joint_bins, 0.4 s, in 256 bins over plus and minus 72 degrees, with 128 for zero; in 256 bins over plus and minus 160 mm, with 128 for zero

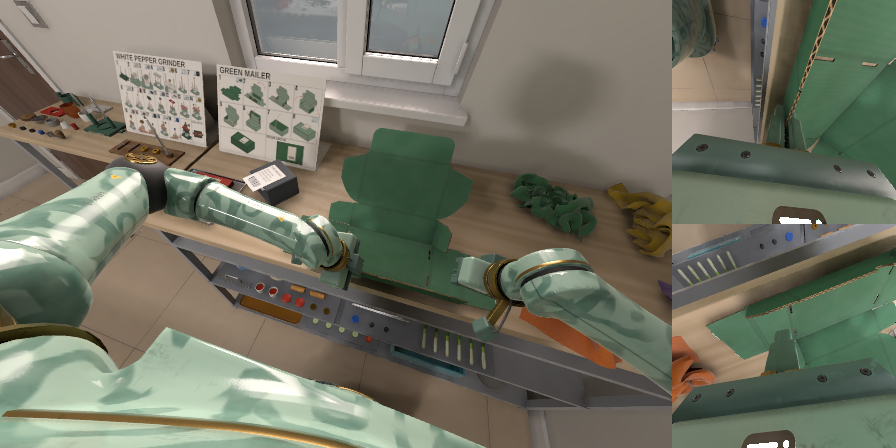R joints 43 49 -58 132 71 -99 103, 403 -162 103, 40 19 -90, 1 98 22, 0. L joints 74 36 -104 120 60 -67 23, 387 51 47, 29 -35 -89, 95 -1 31, 3. Torso joints 383. Base. Head 17 52. Camera 123 22 563, 59 18 -78, 29 -96 0

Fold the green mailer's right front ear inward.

116 136 125 132 118 137 125 0 128 128 128 128 128 128 128 0 128 128 128 128 128 128
